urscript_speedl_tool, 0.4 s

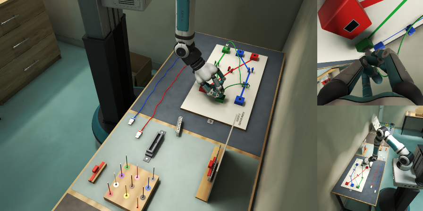R 263 744 770, 65 68 -34, 62 -73 -28, 21, tips 0 29 98, 12 2 143, 6 -12 115, -5 -12 115, -14 -2 145. Base. Camera 1582, -1 73 68, 100 1 0

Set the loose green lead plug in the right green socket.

speedl(in_tool([0.002, -0.026, 0.004, 0.00, 0.00, 0.00]), a=5)
rq_move(215)
set_thumb([0.000, 0.000, 0.000])
set_index([0.000, 0.000, 0.000])
set_middle([0.000, 0.000, 0.000])
set_ring([0.000, 0.000, 0.000])
set_little([0.000, 0.000, 0.000])
set_base([0.000, 0.000, 0.000])
